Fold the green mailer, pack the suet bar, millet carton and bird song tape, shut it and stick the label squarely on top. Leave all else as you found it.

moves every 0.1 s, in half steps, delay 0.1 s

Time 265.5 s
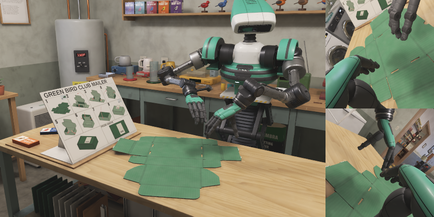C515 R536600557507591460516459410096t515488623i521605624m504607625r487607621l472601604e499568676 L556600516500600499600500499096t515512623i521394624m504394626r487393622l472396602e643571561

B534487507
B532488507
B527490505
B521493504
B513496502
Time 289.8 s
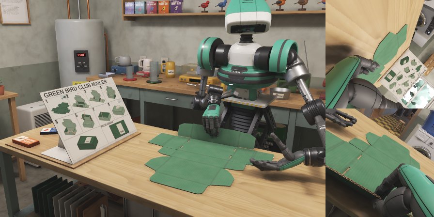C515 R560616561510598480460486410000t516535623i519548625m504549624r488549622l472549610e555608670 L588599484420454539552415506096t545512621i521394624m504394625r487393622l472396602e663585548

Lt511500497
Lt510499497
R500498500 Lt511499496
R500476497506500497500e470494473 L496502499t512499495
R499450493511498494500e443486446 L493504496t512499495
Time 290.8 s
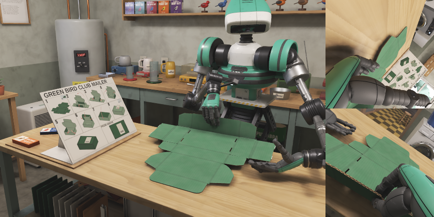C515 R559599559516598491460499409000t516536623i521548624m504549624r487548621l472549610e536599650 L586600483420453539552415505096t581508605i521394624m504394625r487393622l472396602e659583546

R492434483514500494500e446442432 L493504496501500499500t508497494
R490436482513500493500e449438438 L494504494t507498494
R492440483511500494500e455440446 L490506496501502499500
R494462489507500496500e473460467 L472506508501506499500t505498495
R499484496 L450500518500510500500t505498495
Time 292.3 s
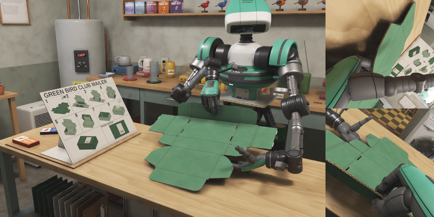C515 R557590557519598497459506409000t516536623i521549624m504548624r487547621l472549610e522589644 L559603493428454552551414494089t607498581i521394624m504394625r487393622l472396602e637577542

R510564516487500507500t500522491i499485493m500496497r501498499e508532562 Lt506495490i500502501
R507562513489500506500e515530561 L500498500t506495490
R507560513489500506500e511524557 Lt505495491i500505502
R506556511489500506500i500484492m501496498 Lt504496492
R504554510490500504500 Lt504495490
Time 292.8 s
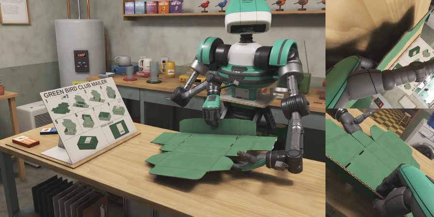C515 R559607560513598486460492409000t515536623i519549625m503548624r488547621l472549610e525596659 L560603493429454552551414494080t616490565i521396625m504394625r487393622l471397603e637577542

R503548508490500504500 Lt504495489i500502501
R503532506 Li501498499
Li501495498
Li501491497
Li500493498
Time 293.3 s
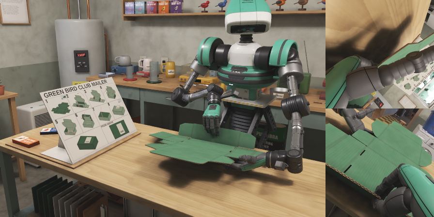C515 R560615562510598481460486409000t516535623i520548624m504548623r488547621l472549610e525597665 L560603493429454552551414494074t621484553i521397625m504394625r487393622l471397603e637577542

R501500501t497503498i500503501m500507502r499510503l499505500 Li500494498
Rt494482501i499505501m500506500r500507502 Li499500500
Rt492474502i499506502m500506501r501510503l497510502 Li500503501m499501500
Rt493471501i499512503m500512505r501512504l497510502
Rt495476499i500512503m500512505r501512503l498510502
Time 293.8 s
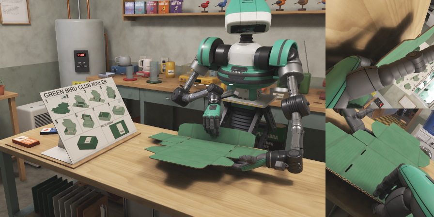C515 R560615562510598481460487409024t509516625i519555626m504555625r488557624l470557611e526597665 L560603493429454552551414494076t621484553i521393624m504394625r487393622l471397603e637577542

Rt496481497i500512502m500511503r500512503l498511501 Li500503501
Rt497485497i501512501m500508501r500512502l499511500 Li500505502
Rt498487497i501510501m500508501r500511501l500511500 Li500504501m501500500
Rt498487496i501508500m500509500r500509500l500511499 Li500505502
Rt499488495i500508500m500508500r500508499l501511499 Li499500500
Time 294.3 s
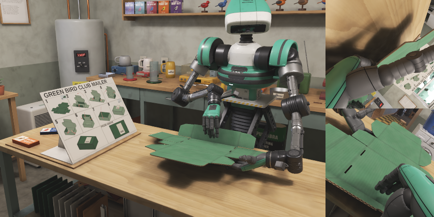C515 R560615562511598481460487409069t504487621i520571629m504572630r489577628l468575612e526597665 L560603493429454552551414494074t621484553i521398626m504394625r487393622l471397603e637577542

Ri500508500m500509500r500508499l501511498 Li500494498
Rm500509500r500508499l502511497 Li500490496
Ri501508500m500509500r500509499l502511496 Li501490496
Ri501508499m500509499r499509499l503511496 Li501495498
R499498499t500501500i500509499m500509499r499509498l503511495 Li500501501
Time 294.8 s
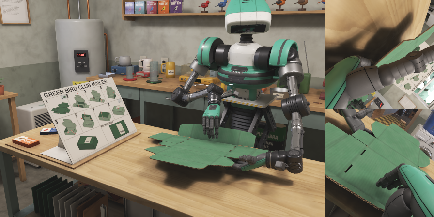C515 R560615562511598481460487409091t503478617i520581629m504586629r489590626l470593608e526597665 L560603493429454552551414494078t621484553i521389622m504393625r487393622l471397603e637577542

R496496487501502501500i500508499m500509498r499508498l502509496 Li500505502m499501501
R492494475503506503500m500509498r500508498l500506497 Li500505502
R489492469504506504500t500502501i500507499m500509498r500508497 Lm499502501
R487496470504506504500i500508499m500510498r500508497
R493512482t500501501i500508499 Lm501502500
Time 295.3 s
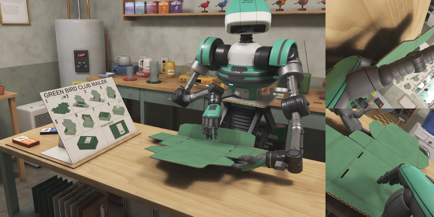C515 R558614557508598483457488410096t503480618i520588629m504601627r488603623l472604603e527597658 L560603493429454552551414494076t621484553i521394624m503394626r487393622l471397603e637577542

R497530494t500499500i501509498 Lm502502499
R500536500t504499501i501509498 Lm502501499
R500536500t504499500 Lm501500498
R500532500t505498499i500508497 Lm500498499
R499528501t504497498 Lm498498500
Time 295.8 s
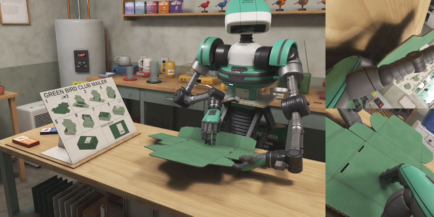C515 R557621555507598483456488411096t506477618i521602626m504606625r488607621l472604603e528598660 L560603493428454552551414494076t621484553i521394624m505393624r487393622l471397603e637577542

R500522503t502500499 Li499501500m497500502
R500518500t500503502i500498501 Li499503501m496504503r500502501
Rm498496502 Li498505502m497505503r500504501
Ri500498501m497494503 Lm499508503r500506502
Ri500502499 Li499505502m501509502r499506502
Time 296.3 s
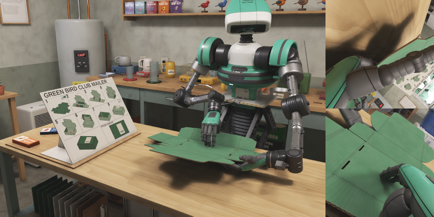C515 R557622555506598481457485411096t506473615i521603625m504608624r488607621l472604603e528598661 L560603493428454552551414494076t621484553i520395624m502392626r488393621l471397603e637577542

Rm497494503 Li500502501m502507501r499506501
Li501499500m504503499r499504500
R499518501t503501501i500499501m500499500 Li502496499m504499498r500502500
R499522501t506500501i500497501m501500499e497498497 Li503493497m504497497r500501500
R499524501t507500501i500499501m501500499e497498497 L500498500501502501500m501498498r500500501
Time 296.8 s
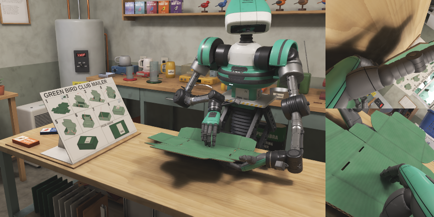C515 R557622555505598480457485411096t507476617i521605624m504607625r488607621l472604603e528598661 L560603493428454552551414494076t621484553i521395624m506393625r487393621l471397603e637577542

R500526500t507500501i500501500m500498500 L501498501i500496498m498501499r500502501
R500526500507502496500m499496502 L501500501500504500500i498497499m495504501r500504502l498499500
Ri500502499m498495503 L500500500501502499500i497497499m494506503r500507503l497498499
Li496498499m494506503r499510503
Li499502501m495506503r498512503l499500500
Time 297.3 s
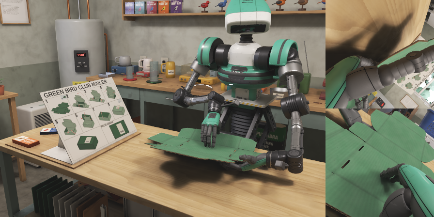C515 R557623555505598480457484411096t511475617i521604625m505609623r488607621l472604603e528598662 L560603493429454554551414494079t621484553i520391623m503391625r488391621l469395602e637577541

Li501503501m498508503r497510502l502500500
Li502503501m502508502l503500500
Lm505507501l503500500
Li500502501m506503499r499506501
L501496501497504503500i500502501m506500498r499505501
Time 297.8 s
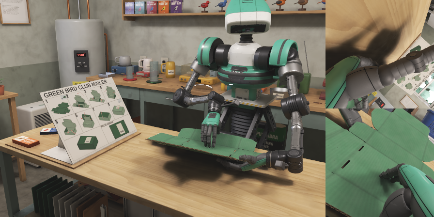C515 R557623555505598479457484411096t511475617i521602625m505609623r488607621l472604603e528598662 L560603493429454554551414494075t621484553i521394624m504396627r487395622l471395602e637577541

L504490507482510510500i500501500m505497497r500503500
L507486513466516517500i500499500m502497498
R500522500 L508482517458518520500m497498499
L510480521455518520500i500497499m495500501r499506502
L510478524455518520500m495502502r500507503
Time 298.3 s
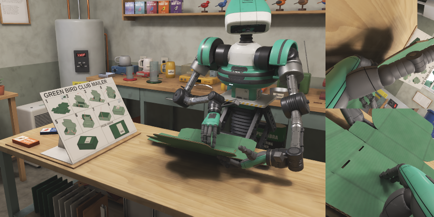C515 R557624555506598480457484411096t512475617i521602625m505609623r488607621l472604603e528598662 L562600497440463571561421510077t621484553i521394624m507391623r487392621l471396602e638577541

L513478527456518521500m495505503r500506503e533512504
L516482533456518521500i501502501m496506503r501507503
L518486538455518520500i501503501m497508503r502508503
L520492540456520518500i500502501m500510502r503509502
L521494541455522517500m503509501r504506501
